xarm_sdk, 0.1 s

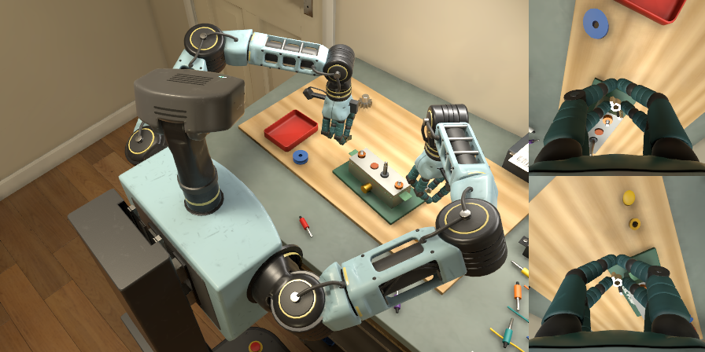R 532 -142 107, 0 1 -100, -86 50 1, 0, tips 19 -7 131, 19 6 130, -19 15 131, -19 -13 131. L 517 137 108, 0 0 -100, 92 39 0, 0, tips 19 7 130, 19 -7 130, -19 -15 131, -19 13 131. Base. Camera -168 -531 1033, 37 56 -75, 77 -63 -9
right.set_servo_cartesian([532.1, -142.1, 106.8, 179.7, 0.2, -120.1])
right.set_gripper_position(0)
right.move_thumb(18.5, -7.0, 130.5)
right.move_index(18.6, 6.4, 130.1)
right.move_middle(-18.6, 14.7, 131.0)
right.move_ring(-18.6, -13.3, 131.2)
left.set_servo_cartesian([517.4, 136.8, 108.5, 179.9, 0.1, 112.7])
left.set_gripper_position(0)
left.move_thumb(18.6, 6.8, 130.2)
left.move_index(18.6, -6.6, 130.2)
left.move_middle(-18.6, -15.4, 131.0)
left.move_ring(-18.6, 12.9, 130.9)
base.move(0.0, 0.0, 0.0)

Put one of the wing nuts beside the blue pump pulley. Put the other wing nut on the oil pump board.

right.set_servo_cartesian([537.8, -165.1, 78.2, 179.6, 0.2, -131.6])
right.move_thumb(18.5, -5.5, 130.0)
right.move_index(18.6, 4.0, 129.0)
right.move_middle(-18.6, 9.1, 129.0)
right.move_ring(-18.6, -7.6, 129.1)
left.set_servo_cartesian([511.9, 160.1, 78.9, 179.9, 0.1, 123.2])
left.move_thumb(18.6, 5.2, 129.4)
left.move_index(18.6, -3.6, 128.7)
left.move_middle(-18.6, -10.8, 128.9)
left.move_ring(-18.6, 8.2, 129.2)
base.move(0.0, -0.1, 0.0)
